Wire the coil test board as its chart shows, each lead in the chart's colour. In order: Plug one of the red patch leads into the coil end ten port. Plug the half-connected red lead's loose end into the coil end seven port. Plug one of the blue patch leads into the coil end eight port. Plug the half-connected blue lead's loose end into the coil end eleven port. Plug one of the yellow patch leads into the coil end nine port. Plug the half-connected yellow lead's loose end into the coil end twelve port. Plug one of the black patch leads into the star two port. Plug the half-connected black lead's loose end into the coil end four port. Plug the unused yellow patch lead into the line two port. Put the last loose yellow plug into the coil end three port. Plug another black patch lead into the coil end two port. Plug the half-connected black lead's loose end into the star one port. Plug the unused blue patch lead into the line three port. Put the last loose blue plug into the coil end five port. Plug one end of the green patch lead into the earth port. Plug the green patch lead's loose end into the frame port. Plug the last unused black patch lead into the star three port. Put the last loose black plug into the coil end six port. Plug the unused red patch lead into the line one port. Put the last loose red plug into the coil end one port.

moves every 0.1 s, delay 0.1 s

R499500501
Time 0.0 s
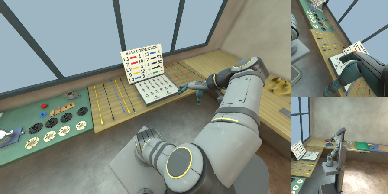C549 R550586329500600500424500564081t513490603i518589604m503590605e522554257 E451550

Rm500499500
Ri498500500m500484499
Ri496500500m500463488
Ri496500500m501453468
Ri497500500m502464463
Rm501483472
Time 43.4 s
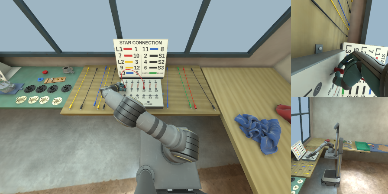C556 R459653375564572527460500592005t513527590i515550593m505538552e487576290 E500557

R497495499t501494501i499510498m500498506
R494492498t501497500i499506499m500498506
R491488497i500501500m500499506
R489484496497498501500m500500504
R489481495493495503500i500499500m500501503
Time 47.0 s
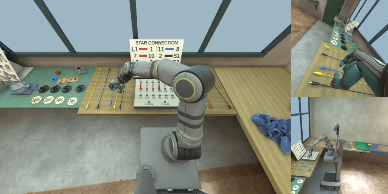C556 R451627347491597477407500538013t514521590i514558592m505537563e536551301 E500557

B500570500
B500567501
B500563501
B500557500
B500550500
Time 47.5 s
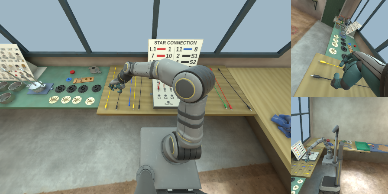C556 R452627347491597477407500538013t514521590i514558592m505537563e536551301 E500557

B500541500
B500530500
B500519500
hold
hold
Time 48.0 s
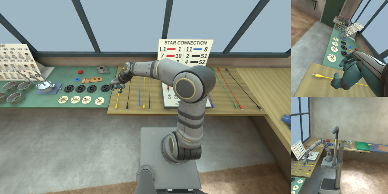C556 R452627347491597477407500538013t514521590i514558592m505537563e534551301 E500557

hold
hold
hold
hold
hold
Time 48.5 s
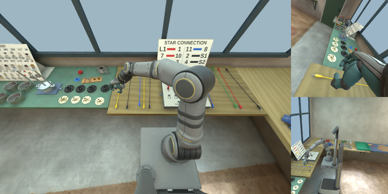C556 R451627347491597477407500538013t514521590i514558592m505537563e533551301 E500557

R504502501498499500500
R507505503496497501500
R516513507492494502500
R524522511488490502500
R534533515482486503500
R540541517477483504500
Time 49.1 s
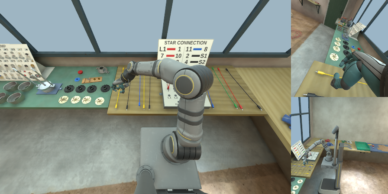C556 R456631348491595469405502532013t514521590i514558592m505537563e535554306 E500557

R544547515475482505500
R542548511475482506500
R537543506478485505500
R529535503482488504500
R519524500488492502500
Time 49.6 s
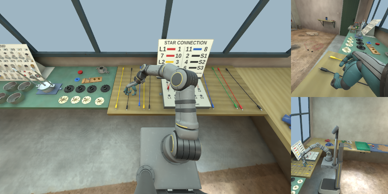C556 R473649353497577437400501506013t514521590i514558592m505537563e539577327 E500557

R511514499493495501500
R506506499
hold
hold
hold
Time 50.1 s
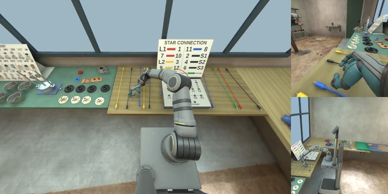C556 R478656353501569428400500498013t514521590i514558592m505537563e539587331 E500557

R504500498500499500500t500497501i500502500
R509502495
R518505491t500498500
R524507488500498500500
R524509487
R519511487
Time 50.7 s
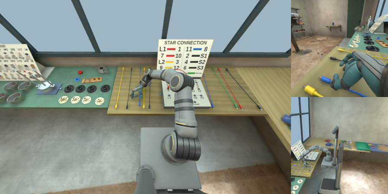C556 R483657351502570428400500497016t514519590i514560592m505537563e542585330 E500557

R512510490
R506508493
R502505497
hold
hold
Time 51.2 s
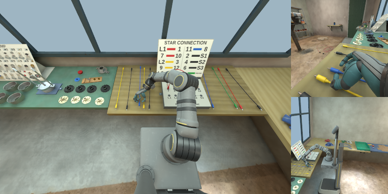C556 R488662347503570428400500495016t514519590i514560592m505537563e545585330 E500557

hold
R499501498t500503500i500497500
R498502495t500502500i500497499
R495504492t500509498i501492497m500500498
R494505491t500501500i500499500m500500499
R492506492t501507498i501493498m500500499
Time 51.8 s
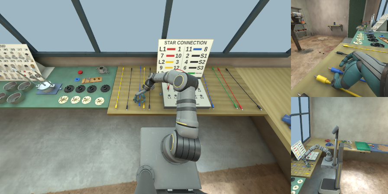C556 R487663345503569428400500495012t514522590i514556591m505537562e545584330 E500557

R491506495t500497501i499502501m500500501
R493506497t500498501i500502501
R496506499
Rt500498501
R500503500
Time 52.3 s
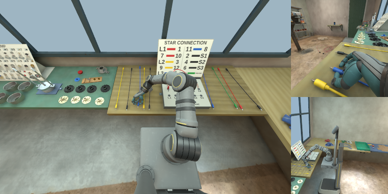C556 R484665343503569428400500495011t515523590i515556591m505537562e544586330 E500557

Ri499501501
hold
hold
Rt499504501i500497501
Rt499505500i500496501
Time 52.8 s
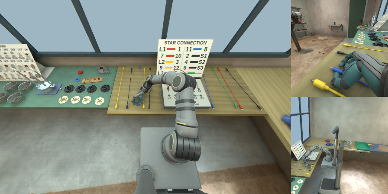C556 R484665343503570428400500495011t515522590i515555591m505537562e544586331 E500557

hold
Ri500495500
Rt499498500i500495500
hold
Ri500496500
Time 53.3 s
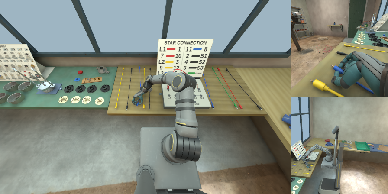C556 R484665343503570428400499495005t516526590i515550591m505537562e544586331 E500557

Ri500496500
hold
Rt499503499i500498499
Rt500507497i501495497m500500498
Rt500511495i502492495m500500497
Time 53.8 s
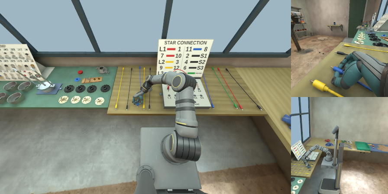C556 R484665343503570428400500495005t515525590i516547591m505537562e544586331 E500557

Rt500510496
Rt500511496i501491496m500500497
hold
Ri501491495
Rm500500498
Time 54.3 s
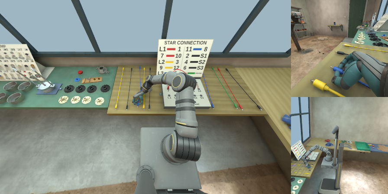C556 R484665343503570428400500495003t516526590i516546591m505538559e544586331 E500557

hold
hold
Rm500500498
R501501500
R501498500
